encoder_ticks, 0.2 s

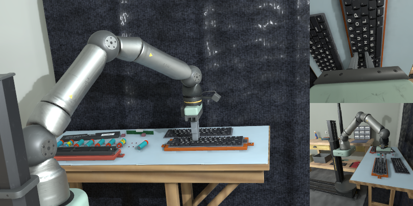R joints 21 48 -20 75 18 59 46, 566 -342 32, 0 0 -100, -100 1 0, 20. Torso joints 453. Camera -1032 -644 548, 94 26 -23, 24 -96 -10
2287,2599,1815,2906,2252,2722,2572,20,453

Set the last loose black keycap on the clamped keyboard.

2287,2597,1814,2905,2251,2726,2572,29,452
